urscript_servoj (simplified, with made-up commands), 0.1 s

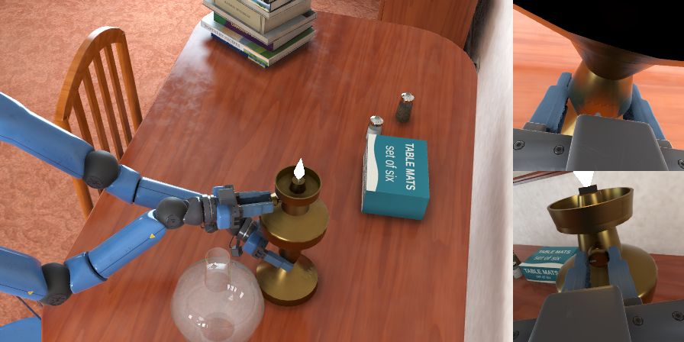R joints -21 34 87 -22 -32 19, 791 7 1159, 99 16 0, 16 -99 0, 24. L joints -11 51 27 66 -15 -70, 870 15 940, 87 -40 -30, -42 -91 0, 61. Torso joints 646. Camera 679 -1097 2389, 5 70 -71, 100 -3 4
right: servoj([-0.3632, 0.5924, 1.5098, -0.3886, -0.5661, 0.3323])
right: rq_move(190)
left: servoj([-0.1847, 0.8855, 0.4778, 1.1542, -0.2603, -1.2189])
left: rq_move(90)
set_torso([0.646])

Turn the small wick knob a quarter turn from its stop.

right: servoj([-0.3604, 0.5962, 1.5089, -0.3788, -0.5727, 0.3349])
right: rq_move(254)
left: servoj([-0.1843, 0.8914, 0.4656, 1.1714, -0.2594, -1.2376])
left: rq_move(116)
